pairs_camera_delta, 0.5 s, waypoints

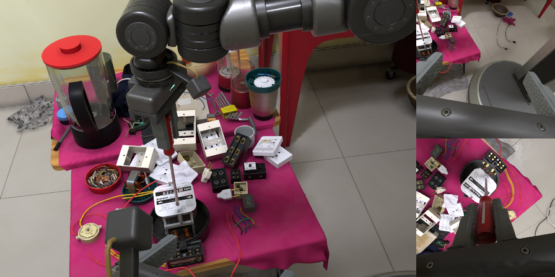R -68 -3 785, 8 75 66, -41 63 -66, 20. L 14 120 438, 43 -17 89, 90 18 -40, 110. Camera 808, -9 -75 -66

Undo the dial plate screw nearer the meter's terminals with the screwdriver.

R: position x=-6 y=+2 z=-2 rotation rx=+5.3 ry=+47.6 rz=+41.9 grip=-20 | L: position x=+0 y=+0 z=+0
